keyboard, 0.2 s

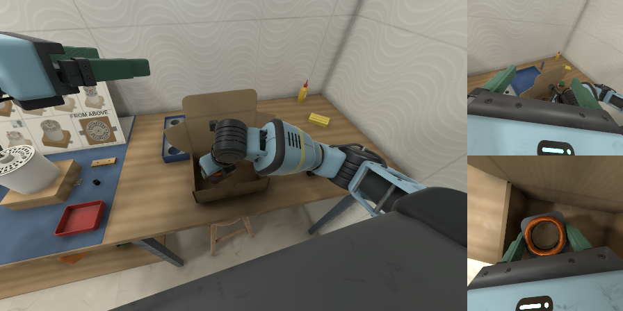R -55 437 314, -23 92 32, 81 0 59, 76. L -179 98 266, 48 29 83, 87 -4 -49, 110. Base. Camera 1325, 0 76 65, 100 0 0

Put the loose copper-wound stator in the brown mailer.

R> a1 f21 w3 x10
